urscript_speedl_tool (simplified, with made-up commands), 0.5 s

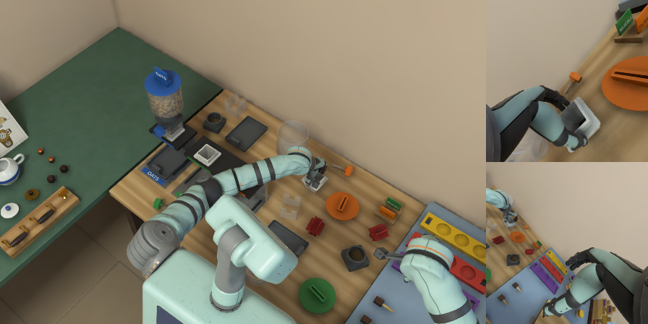R 359 1010 484, 0 100 0, 58 1 81, 74, tips 13 -4 104, 18 83 105, 3 82 105. L 231 1424 992, 0 100 0, -68 0 -73, 57, tips 13 -5 105, 18 -75 106, 3 -73 105. Base. Camera 1478, -1 80 60, 100 1 0

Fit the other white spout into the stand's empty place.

right: speedl(in_tool([0.000, 0.000, 0.000, 0.00, 0.00, 0.00]), a=5)
right: rq_move(21)
right: set_thumb([0.000, 0.000, 0.000])
right: set_index([0.000, 0.000, 0.000])
right: set_middle([0.000, 0.000, 0.000])
left: speedl(in_tool([0.000, 0.000, 0.000, 0.00, 0.00, 0.00]), a=5)
left: rq_move(99)
left: set_thumb([-0.002, 0.002, 0.000])
left: set_index([0.000, 0.014, 0.000])
left: set_middle([0.000, 0.001, 0.000])
set_base([0.000, 0.000, 0.000])
